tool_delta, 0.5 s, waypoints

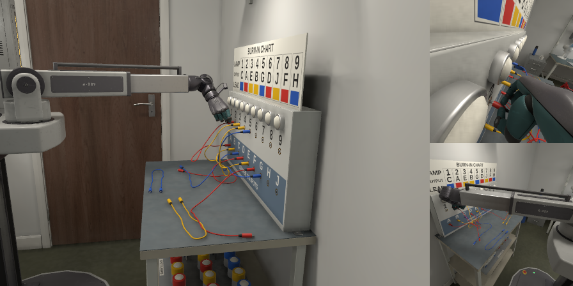R 73 248 1419, 42 90 9, 22 -1 -98, 0, tips 16 38 104, 19 58 104, 7 32 69, -8 28 63, -17 31 56. Base. Camera 469, 1 23 97, 100 -2 0

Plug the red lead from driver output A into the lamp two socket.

R501500501t505520484i504483487m500500500r500500500l501500501 B500500500
